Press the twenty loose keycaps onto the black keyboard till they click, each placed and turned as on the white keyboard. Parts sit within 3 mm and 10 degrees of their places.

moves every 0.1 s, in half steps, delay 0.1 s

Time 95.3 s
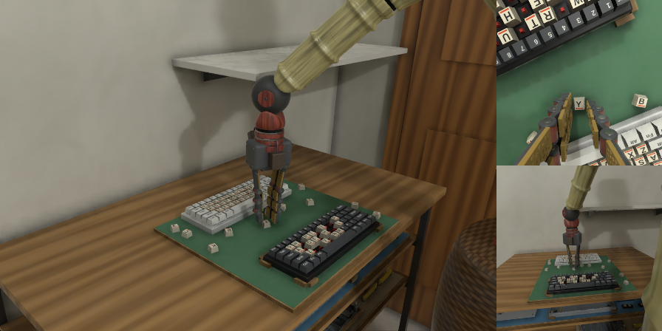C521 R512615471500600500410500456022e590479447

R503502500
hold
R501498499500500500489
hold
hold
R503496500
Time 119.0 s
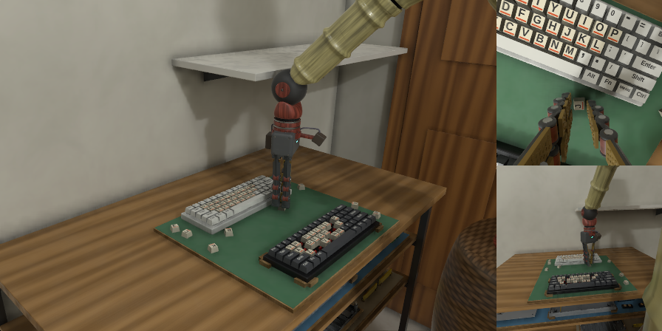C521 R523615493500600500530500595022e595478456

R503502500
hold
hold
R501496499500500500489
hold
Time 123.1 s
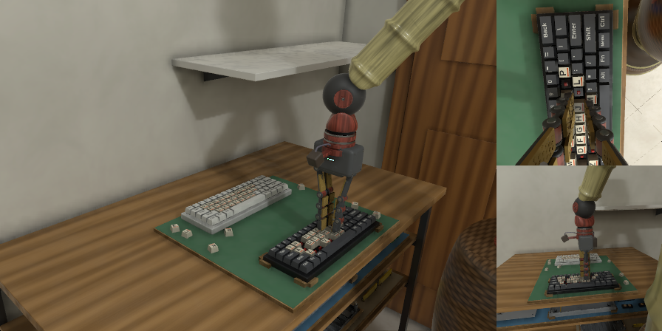C521 R546610455500600500574500433017e617466437

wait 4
R501494499500500500489
R501492499500500500482
hold
hold
hold
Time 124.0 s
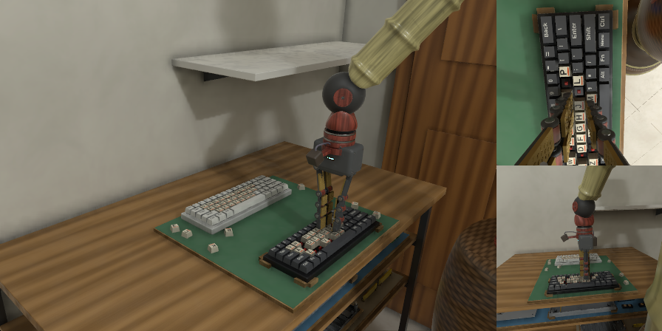C521 R546610455500600500574500433016e618466437

hold
hold
hold
R503502500
R503510500
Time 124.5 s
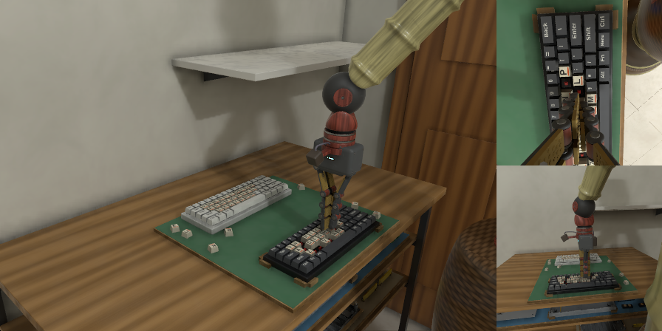C521 R546610455500600500574500433000e617466437

R503518500
R503520500
R504522499
hold
hold
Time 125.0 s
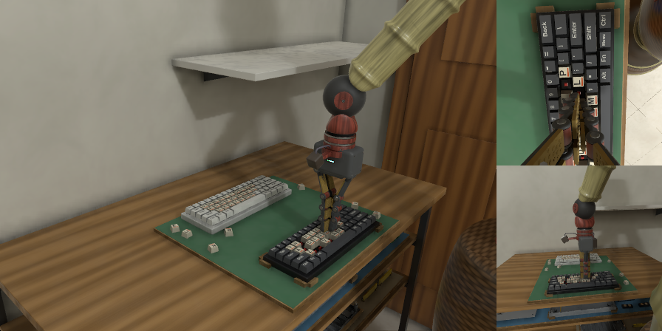C521 R546611455500600500574500433000e616467437

R507498504500498500516
R511478514500496500500
R529472544500488500500
R547476571500480500500
R559488590500476500500
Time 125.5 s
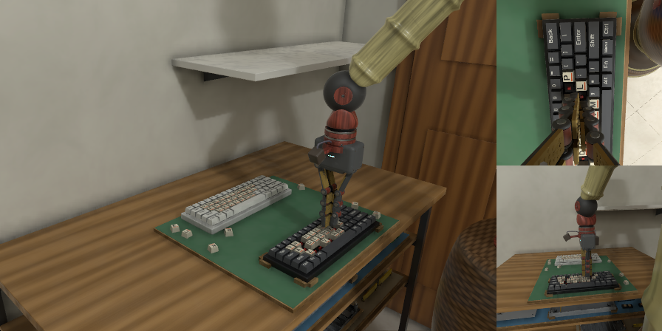C521 R548609459500600500577500436000e619465438

R561496597501474501500
R561498603503472500500
R561498603503472500500
R558502597501474499500
R552508586501476499500
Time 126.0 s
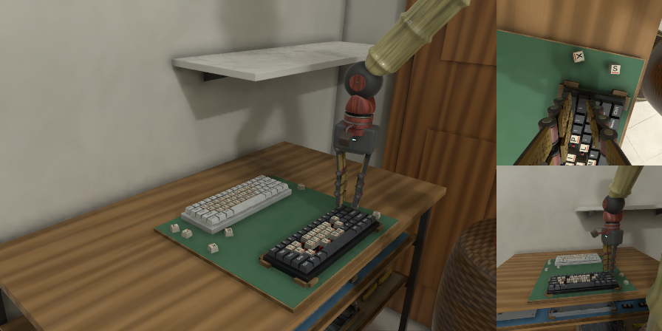C521 R563608484499600499589500455022e626465444

R536520560503484500500
R519526531503492500500
R508520509
hold
hold
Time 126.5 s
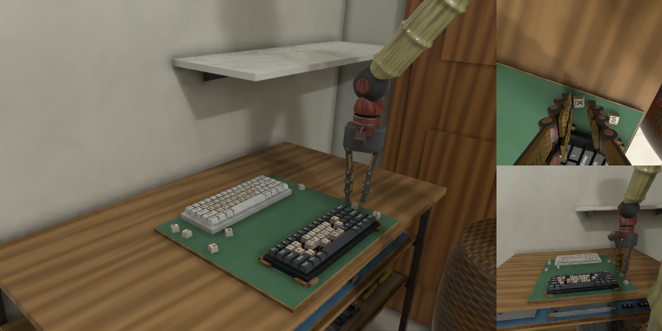C521 R571613497500600499594500466022e624467451

hold
R503502500501496499500
R501510501
R500512500
R501510499
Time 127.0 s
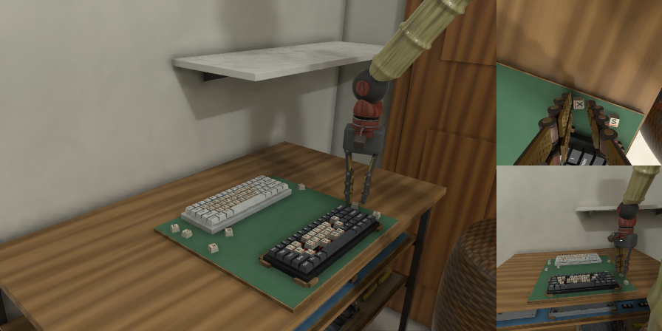C521 R571614497500600500595500468022e623467451

hold
R504502499
hold
R503498500500498500489
hold
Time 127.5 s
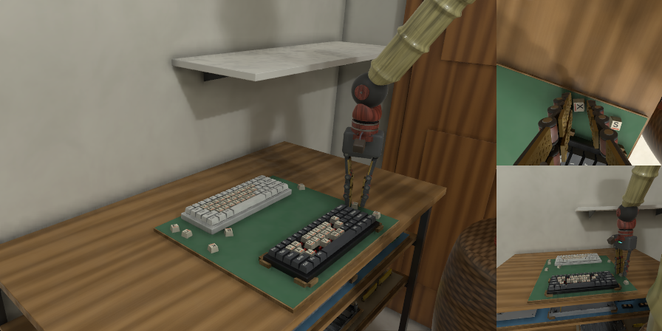C521 R571616497500600500595500468022e622468452

hold
hold
hold
hold
hold
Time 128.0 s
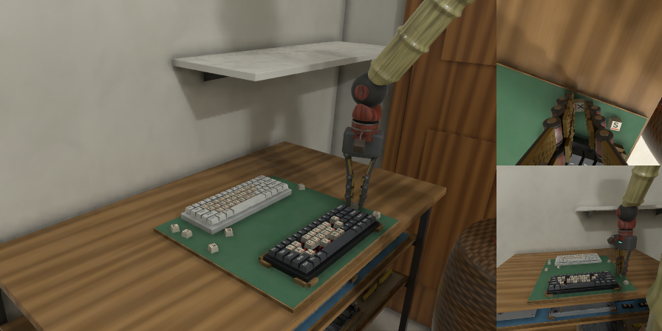C521 R571616497501600500595500469014e622468452

R501498499499502501496
hold
R503498500501500501500
hold
hold
R500480497500496500500
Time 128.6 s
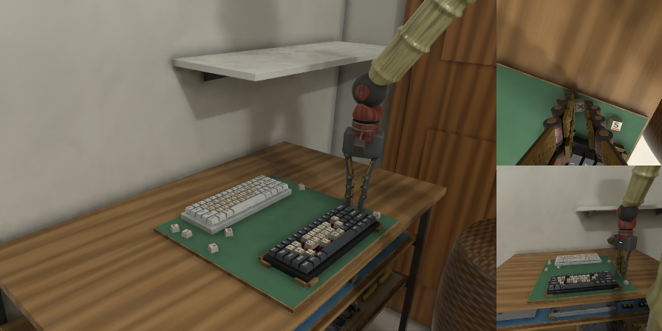C521 R570616497500600501595500468014e623468452

R496462490500488500500
R486446471500464500500
R477446453499442499500
R468464442499426499500
R466484439499420501500
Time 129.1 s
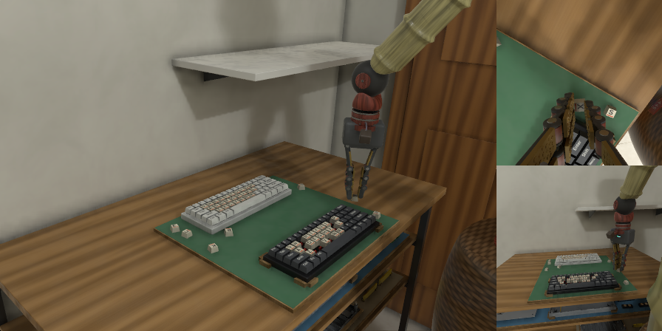C521 R568607491500600501600500491014e627464446

R467498437499418501500
R466498436499416501500
R466498436497416500500
R466496436497416500500
R466498436499418501500
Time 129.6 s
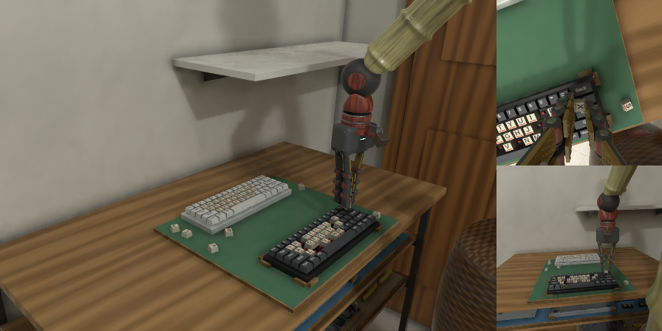C521 R558606475500600501581499559014e625464441

R466498436499418501500
R466498436499416501500
R466496436499416501500
R466498436499416501500
R466498436497418500500
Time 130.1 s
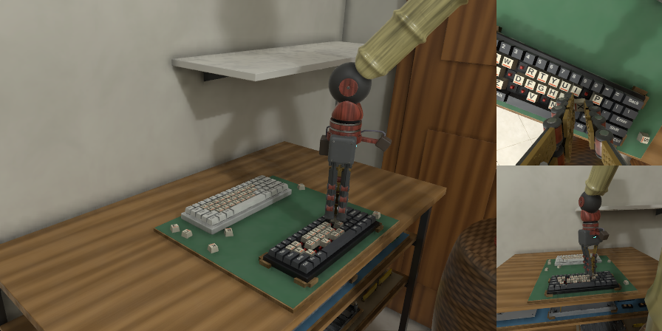C521 R549606459500600501520499598014e622464437

R466498436497418500500
R466498436499418501500
R467498437499418501500
R468498442499424501500
R477504456499442501500
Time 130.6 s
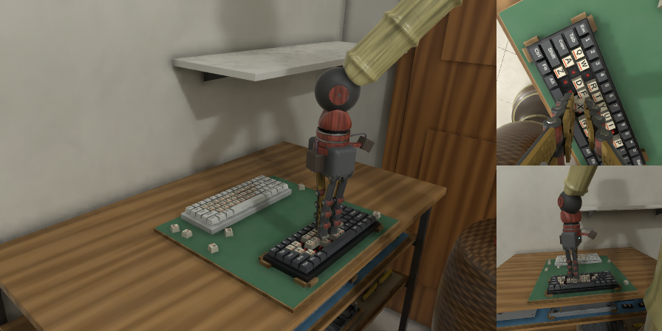C521 R539606442500600501449499586014e616466433

R488508473499464501500
R497506489499484501500
hold
hold
hold
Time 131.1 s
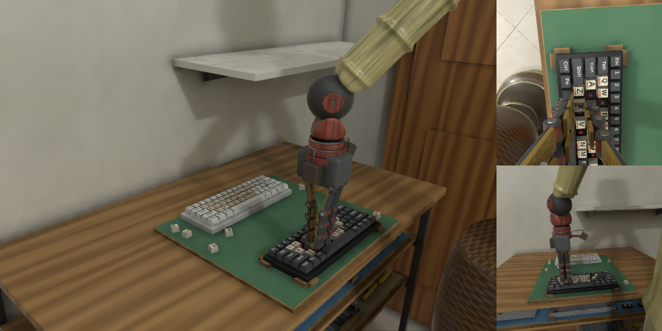C521 R535607436500600500426499567014e612467431

R501502499500500500500
R501506499500498500500
R501510499
R501508499
R503506500
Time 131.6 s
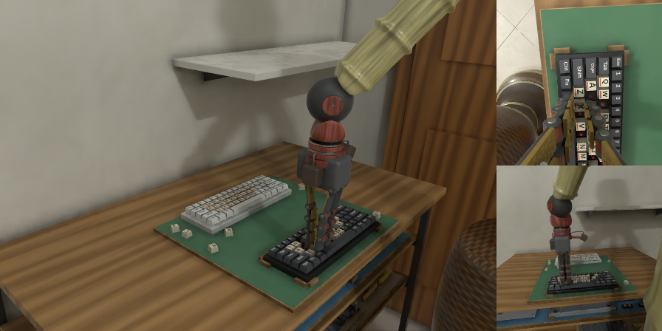C521 R535609436500600500425500567014e611467431

R503502500500500500510
R503498500500500500504
hold
hold
hold
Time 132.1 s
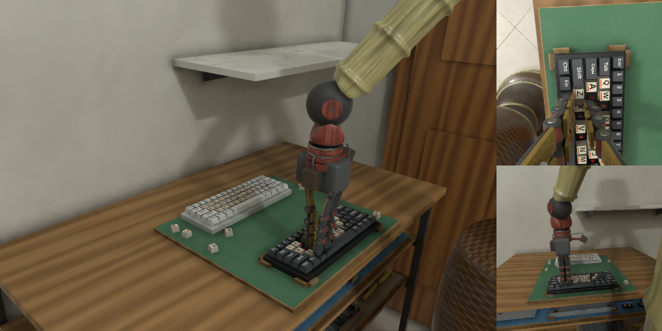C521 R535610436500600500426500567015e610468431

hold
hold
hold
R503494500500500500489
R503492500500500500482
hold
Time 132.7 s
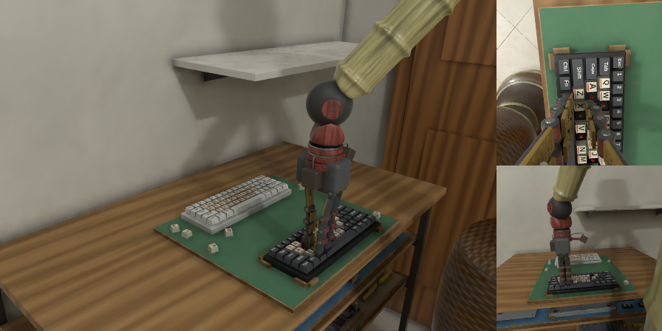C521 R535610436500600500425500567015e611468431

hold
hold
R503498500
R503502500
R503510500
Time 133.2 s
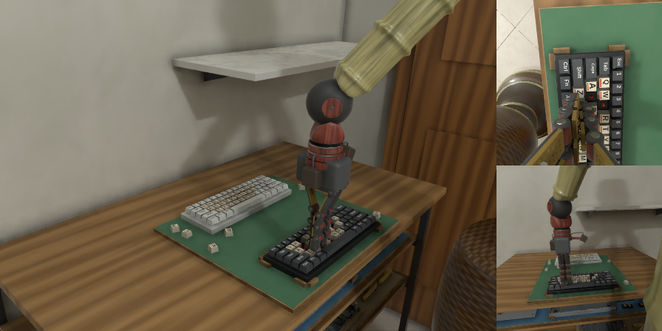C521 R535610436500600500426500567000e611468431

R503518500
R503520500
R503520500
hold
hold
